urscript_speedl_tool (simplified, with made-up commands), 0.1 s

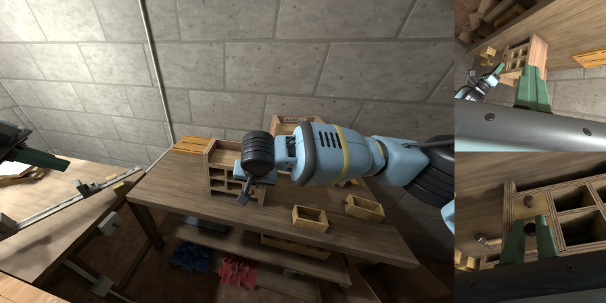R 86 370 350, 11 90 43, -97 1 22, 15. L -380 222 268, 65 71 27, -38 0 92, 0. Base. Head -1 35. Camera 1328, 0 57 82, 100 0 0

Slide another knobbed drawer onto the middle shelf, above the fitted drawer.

right: speedl(in_tool([-0.014, -0.001, 0.007, 0.00, 0.00, 0.00]), a=5)
right: rq_move(227)
left: speedl(in_tool([0.000, 0.000, 0.000, 0.00, 0.00, 0.00]), a=5)
left: rq_move(255)
set_base([0.000, 0.000, 0.00])
set_head([0.00, 0.00])
